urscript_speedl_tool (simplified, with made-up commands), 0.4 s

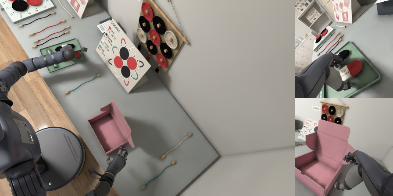R 21 1208 95, -6 85 53, 71 -33 62, 80, tips 16 0 124, 21 94 125, 4 95 126, -13 95 122, -27 92 108. L -323 1346 783, -2 100 2, 44 3 -90, 62, tips 15 -9 124, 21 -85 125, 4 -85 126, -13 -86 121, -28 -88 110. Camera 2169, 16 93 34, 99 -17 0

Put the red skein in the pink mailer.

right: speedl(in_tool([0.000, 0.000, 0.000, 0.00, 0.00, 0.00]), a=5)
right: rq_move(43)
right: set_thumb([0.000, 0.000, 0.000])
right: set_index([0.000, 0.000, 0.000])
right: set_middle([0.000, 0.000, 0.000])
right: set_ring([0.000, 0.000, 0.000])
right: set_little([0.000, 0.000, 0.000])
left: speedl(in_tool([-0.002, 0.000, 0.006, 0.00, 0.00, 0.00]), a=5)
left: rq_move(91)
left: set_thumb([0.000, 0.000, 0.000])
left: set_index([0.000, 0.000, 0.000])
left: set_middle([0.000, 0.000, 0.000])
left: set_ring([0.000, 0.000, 0.000])
left: set_little([0.000, 0.000, 0.000])
